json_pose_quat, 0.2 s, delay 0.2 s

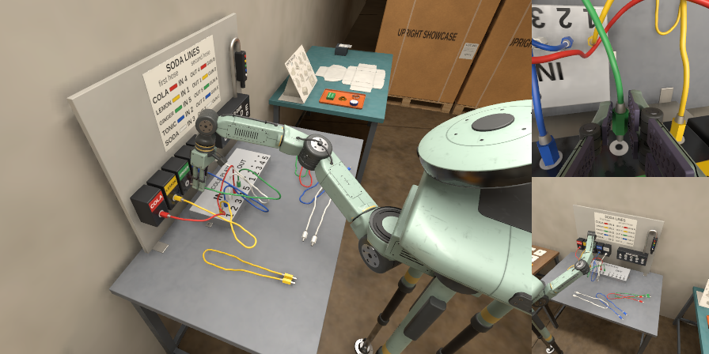R 869 72 205, 11 24 -97, -20 96 21, 17. Base. Camera 248 582 915, 41 -62 -66, -84 -54 -1
{"arm": {"position": [0.869, 0.072, 0.205], "rotation": [0.066, -0.095, 0.987, 0.114], "gripper": 0.017}, "base": [0.000, 0.000, 0.000]}

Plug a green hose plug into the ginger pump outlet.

{"arm": {"position": [0.871, 0.072, 0.203], "rotation": [0.067, -0.096, 0.987, 0.113], "gripper": 0.000}}
